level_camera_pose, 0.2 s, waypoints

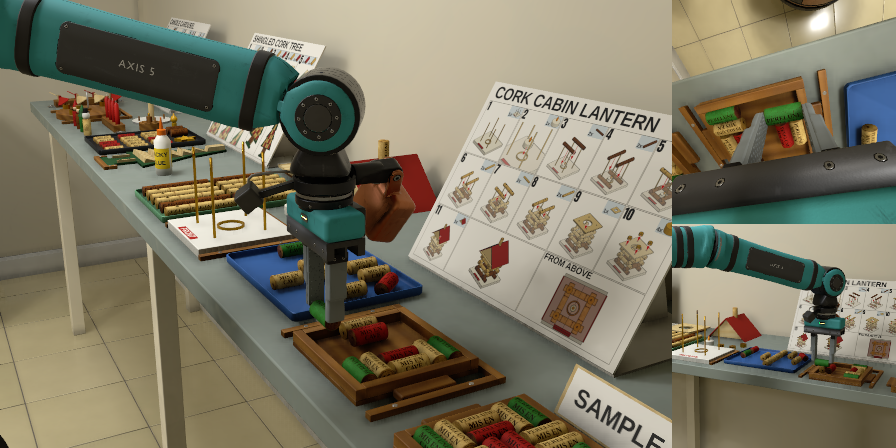R -13 368 836, 0 100 1, -44 -1 90, 43. Camera 431, 0 31 95, 100 0 0
R497592459500600501456499590043

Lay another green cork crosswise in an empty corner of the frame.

R497592458500600500454500589040
